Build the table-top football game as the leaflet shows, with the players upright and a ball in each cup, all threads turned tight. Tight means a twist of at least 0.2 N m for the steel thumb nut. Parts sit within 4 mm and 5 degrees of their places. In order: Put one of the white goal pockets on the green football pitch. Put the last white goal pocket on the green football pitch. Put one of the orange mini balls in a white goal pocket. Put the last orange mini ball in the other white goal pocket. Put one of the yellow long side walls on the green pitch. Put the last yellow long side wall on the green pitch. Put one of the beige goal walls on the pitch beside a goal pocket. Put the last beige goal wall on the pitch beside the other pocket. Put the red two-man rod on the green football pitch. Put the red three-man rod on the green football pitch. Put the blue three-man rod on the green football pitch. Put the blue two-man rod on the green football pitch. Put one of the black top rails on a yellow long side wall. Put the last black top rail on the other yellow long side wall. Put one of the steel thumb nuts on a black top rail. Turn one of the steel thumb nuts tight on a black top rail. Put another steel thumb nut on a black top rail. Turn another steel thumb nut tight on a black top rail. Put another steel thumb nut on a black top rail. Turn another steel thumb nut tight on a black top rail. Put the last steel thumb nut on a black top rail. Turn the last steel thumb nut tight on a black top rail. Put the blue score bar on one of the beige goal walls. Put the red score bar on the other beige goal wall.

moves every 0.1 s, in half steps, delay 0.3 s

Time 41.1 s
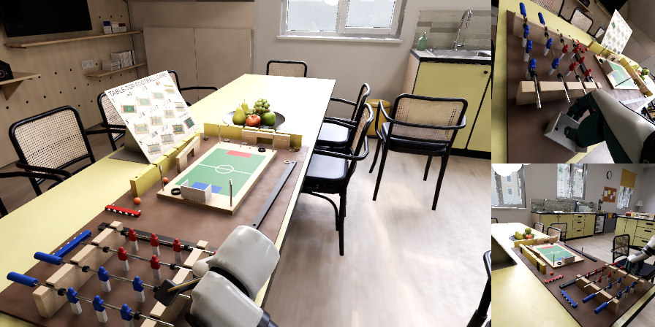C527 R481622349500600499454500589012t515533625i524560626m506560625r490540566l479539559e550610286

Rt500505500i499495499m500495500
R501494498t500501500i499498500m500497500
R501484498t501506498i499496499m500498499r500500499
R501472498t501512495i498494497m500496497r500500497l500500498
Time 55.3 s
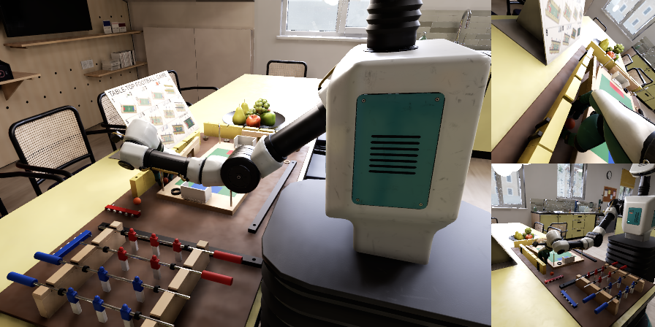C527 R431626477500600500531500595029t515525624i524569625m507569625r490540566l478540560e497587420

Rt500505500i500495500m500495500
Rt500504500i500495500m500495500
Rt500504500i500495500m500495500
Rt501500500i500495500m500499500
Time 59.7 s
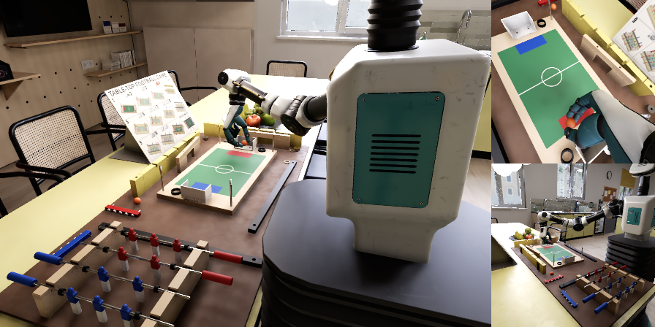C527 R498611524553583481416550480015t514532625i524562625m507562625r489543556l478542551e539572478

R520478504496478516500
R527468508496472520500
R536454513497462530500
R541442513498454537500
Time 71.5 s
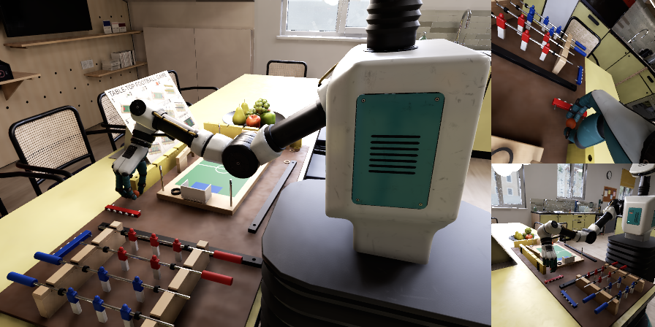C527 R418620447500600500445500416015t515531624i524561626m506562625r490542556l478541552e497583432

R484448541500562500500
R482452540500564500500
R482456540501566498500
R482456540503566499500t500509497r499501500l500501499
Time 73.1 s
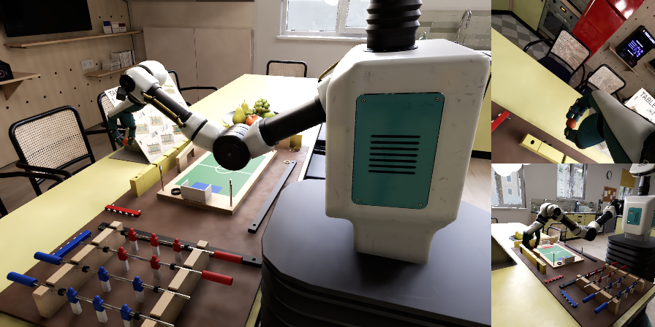C527 R407590472500600500405500532015t515532624i524561625m506562625r490543556l478542551e492577431

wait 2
B499504500
B495514500
R501496494 B490527499
B488535499
B489534499
B492522499
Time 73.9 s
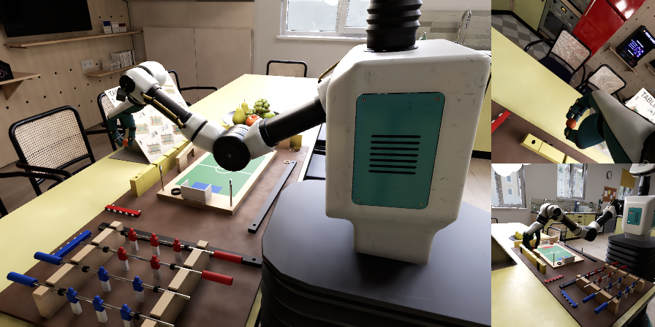C527 R407591471500600500405501532015t515532624i524561625m506562625r490543556l478542551e492577428

B494510499
B488507499
B477513499
B469518499
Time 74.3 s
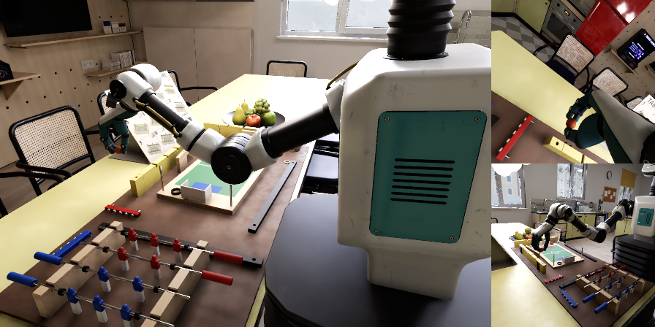C527 R408589454500600501405500532015t515532624i524561625m506562625r490543556l478542551e492577415

B472517499
B483511500
hold
hold
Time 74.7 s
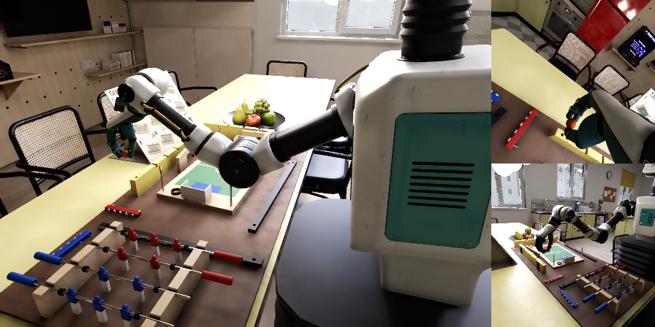C527 R414591452501600500405501532015t515532624i524561625m506562625r490543556l478542551e499578408

hold
hold
hold
hold
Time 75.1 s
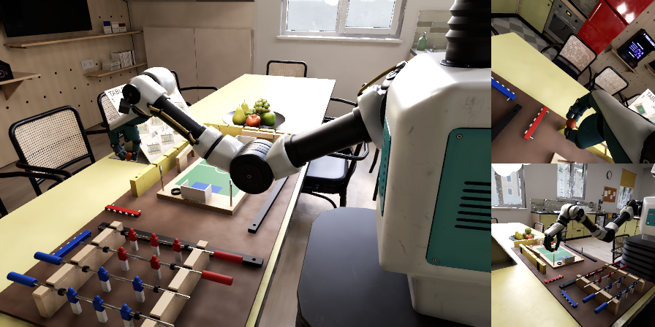C527 R418590446500600500405500532015t515532624i524561625m506562625r490543556l478542551e502577404

hold
hold
hold
hold
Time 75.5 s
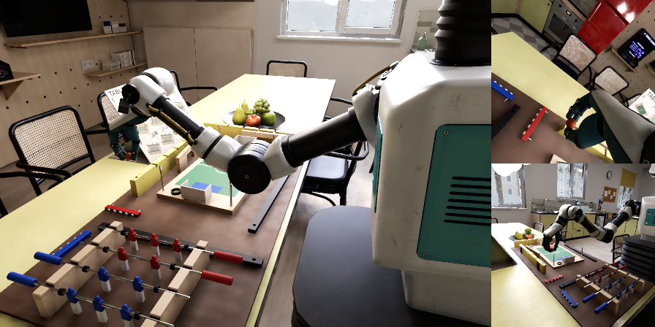C527 R418590446500600500405500532015t515532624i524561625m506562625r490543556l478542551e502577404

R512496500500512500500
R523500504500528500500
R536504506500544500500
R543504510500556500500
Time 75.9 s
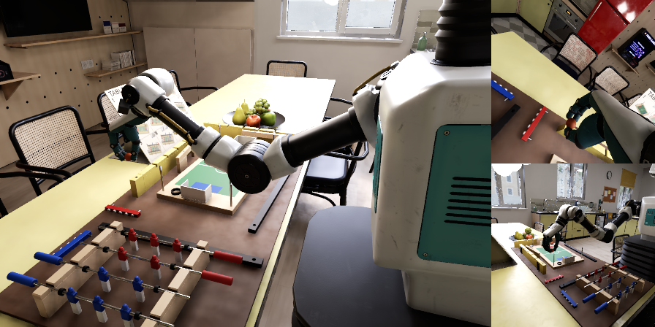C527 R417590447500600500405500532015t515532624i524561625m506562625r490543556l478542551e502577404

R546504512500564500500
R548506513500564500500
R548506513503564499500
R548506513501564498500
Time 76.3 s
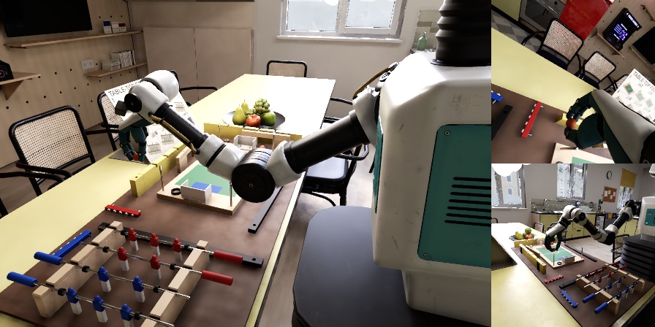C527 R424591448500600500418500557015t515532624i524561625m506562625r490543556l478542551e504582401

R547506510501564498500
R549512511500566500500
R548526513500564500500
R545540514500560500500
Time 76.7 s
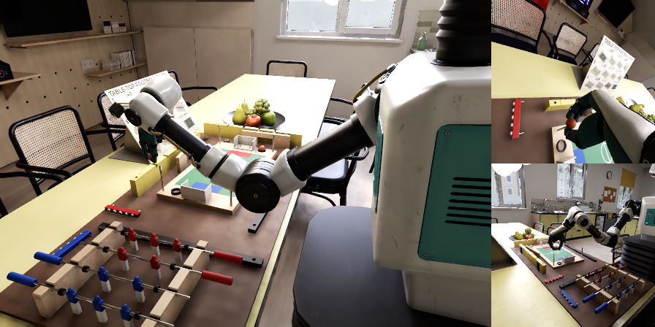C527 R433593451500600500451500587015t515532624i524561625m506562625r490543556l478542551e506585397

R534568509501544498500
R519588503501524498500
R507582499
R504558497500502500500
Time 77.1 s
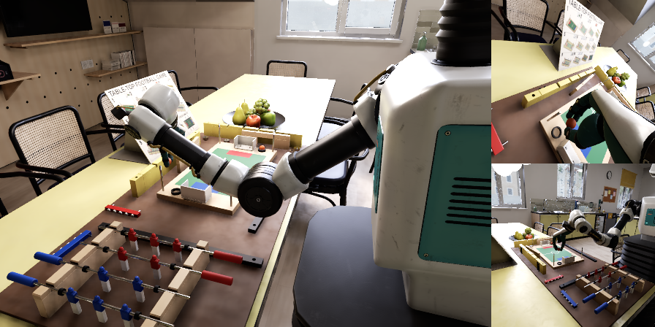C527 R443599454499600500494500600015t515532624i524561625m506562625r490543556l478542551e507587396

R502528497
hold
R499496497
hold
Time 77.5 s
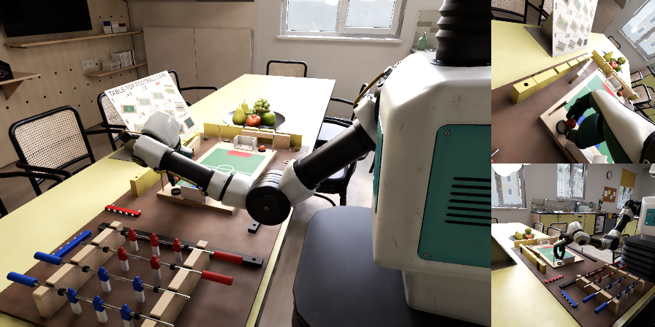C527 R445615455500600500505500600015t515532624i524561625m506562625r490543556l478542551e512592395

hold
hold
hold
R501494498
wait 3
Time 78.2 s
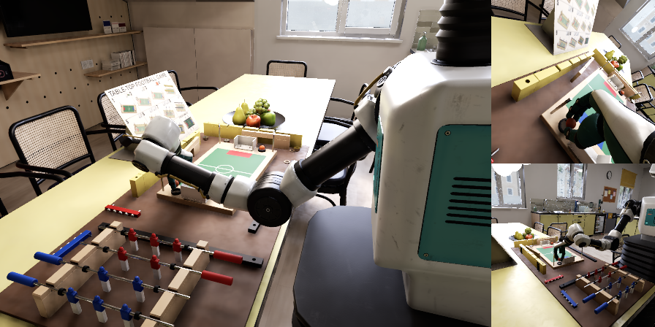C527 R445616455500600500505500600015t515532624i524561625m506562625r490543556l478542551e512592395

R501504498
R501512498
R501518498
R501514498
R501508498
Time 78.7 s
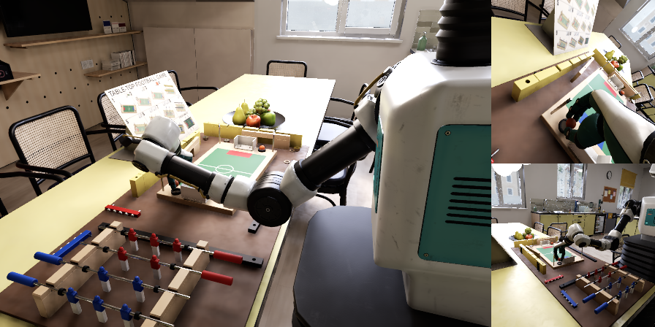C527 R445617455500600500505500600015t515532624i524561625m506562625r490543556l478542551e512592395

hold
hold
hold
Rt501506499i499497499m500497499
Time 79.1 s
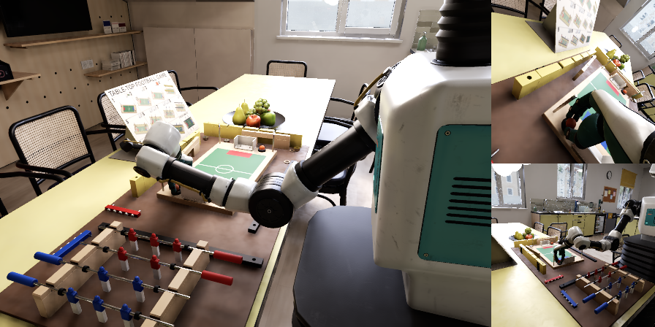C527 R445620455500600500505500600015t515531624i524561625m506562625r490543556l478542551e513593395

Rt500501500i500499500m500499500
Rt500498500i500502500m500502500
Rt500496500i500504500m500505500
Rt500494499i500509499m500508500r500499502l500499501
Rt500495500i500507500m500507501r500496503l501498505
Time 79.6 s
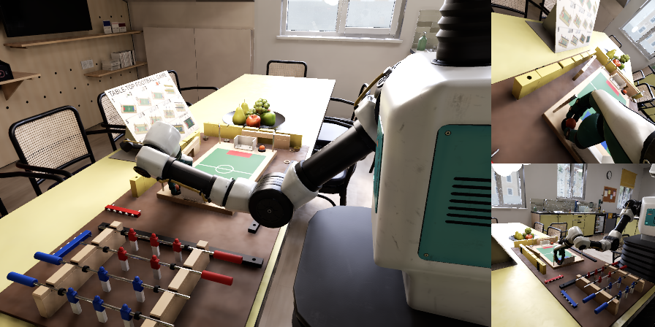C527 R445620455500600500505500600016t515530625i524561626m506562625r490543556l478542551e513593395

Rm500503500r500499505l500499504
Rt500499500r500499504l501498504
R502488497m500499500r500501505l501499504
R502474497l501499504
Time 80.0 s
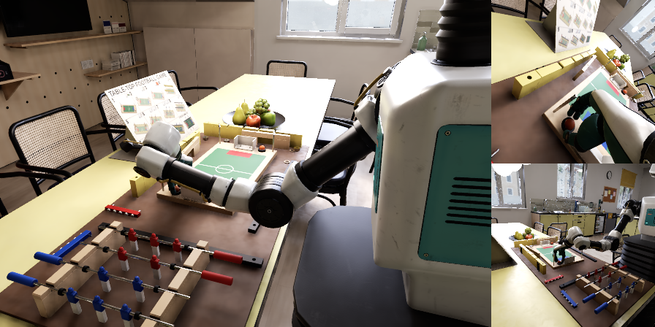C527 R445620455500600500505500600029t515525624i524568625m506569625r490541557l478540552e513593395

R501462498r500500503
R501458498r500500502
R501468498l500500501
R501482498r500499501
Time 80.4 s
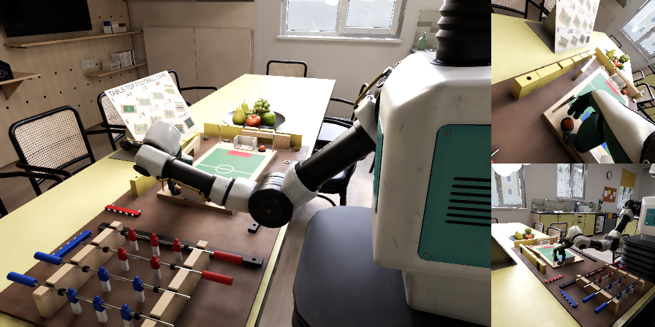C527 R445619455500600500505500600030t514524624i524570626m506570625r490541563l479539557e513592395

Rr500499501
R501496498
hold
R501492498
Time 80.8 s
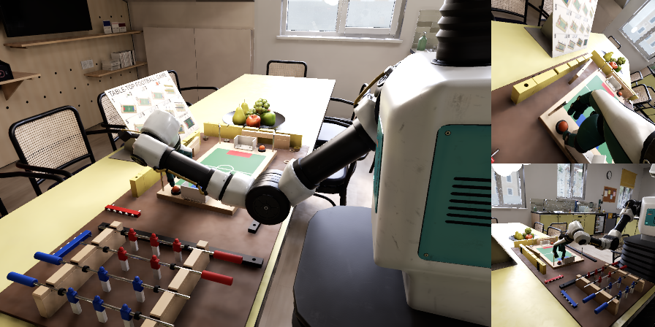C527 R445613455500600500505500600030t514524624i524570626m506569625r490541565l479539559e511591395

R501478498
R498458499500494500500
R488436498498478499500
R478422499497462496500t501501500i500499500
R470426500497452494500
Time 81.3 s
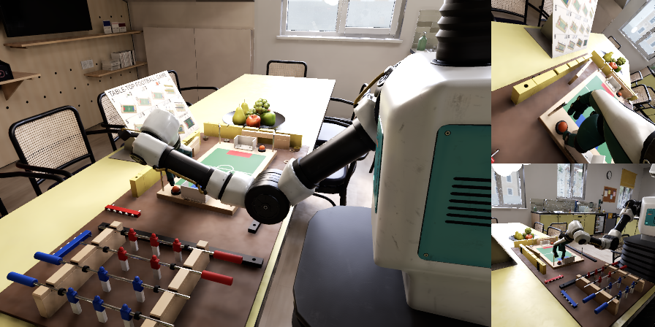C527 R445611455500600500505500600030t514524624i524570626m506569625r490540566l479539560e511591396

R466440499497446494500
R466456499496444495500
R468464500496446495500
R475472500496456495500
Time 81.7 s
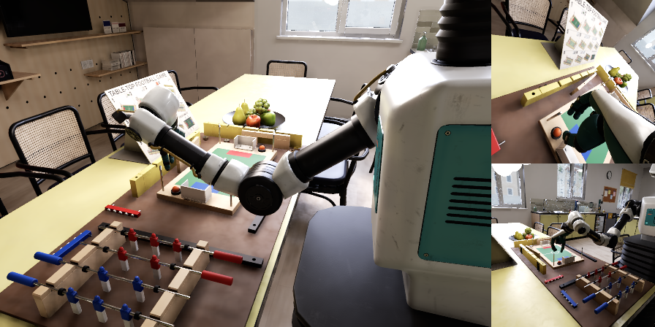C527 R441600455502600499487502599030t515524624i524569626m506569625r490540566l479539560e507586398

R482480499497470498500
R492488498500484500500
hold
hold
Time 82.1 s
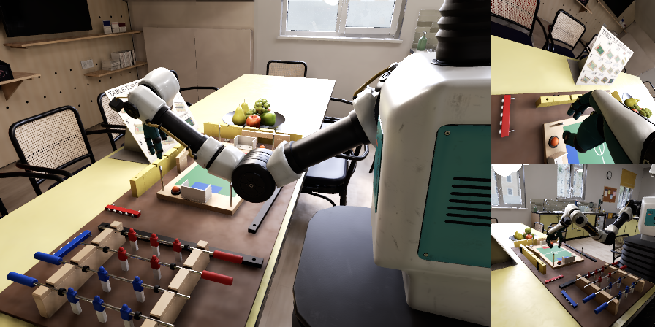C527 R434591456508600497449506586029t515525624i524569625m506569625r490540566l479539560e504581402

hold
hold
hold
B506496500
